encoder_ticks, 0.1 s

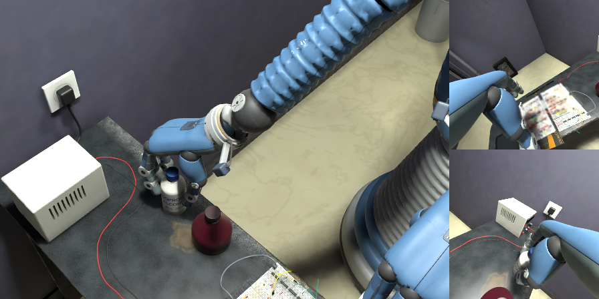R joints 114 -9 -20 86 -45 -17 124, 794 -478 75, 17 5 -98, 26 -97 0, 47, tips 26 35 198, 37 107 200, 7 110 200, -22 102 194. L joints 129 4 42 91 91 42 -94, 767 -2 280, 0 0 -100, -100 0 0, 154, tips 26 17 196, 37 -167 199, 7 -168 200, -22 -169 194. Torso joints 239. Camera 1166 -15 982, -47 -40 -79, -69 73 4
3348,1942,1816,3024,1533,1855,3457,47,26,35,198,37,107,200,7,110,200,-22,102,194,3515,2098,2527,3086,3082,2528,976,154,26,17,196,37,-167,199,7,-168,200,-22,-169,194,239

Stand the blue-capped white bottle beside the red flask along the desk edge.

3345,1941,1815,3022,1534,1856,3459,53,26,32,198,37,111,200,7,114,200,-22,106,194,3514,2098,2527,3086,3082,2529,976,154,26,17,196,37,-167,199,7,-168,200,-22,-169,194,238
